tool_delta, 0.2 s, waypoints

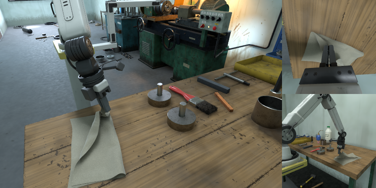R -113 316 444, 25 97 -2, 76 -21 -62, 2. Camera 379, -1 52 86, 100 1 0

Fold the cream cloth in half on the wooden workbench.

R497489493496504481498
